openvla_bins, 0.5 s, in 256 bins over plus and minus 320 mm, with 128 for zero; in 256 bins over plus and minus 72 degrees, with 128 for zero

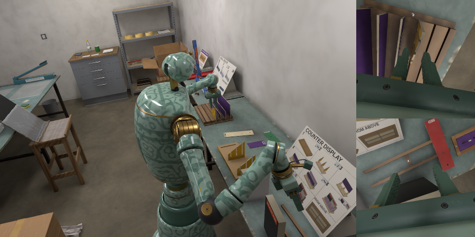R 420 295 874, 46 86 24, -7 30 -95, 60. L 266 -96 1840, 12 87 48, -98 19 -10, 23. Base. Camera 933, -13 -87 -48

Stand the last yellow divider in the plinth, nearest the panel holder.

128 128 128 128 128 128 139 130 143 137 129 128 128 31 128 128 128
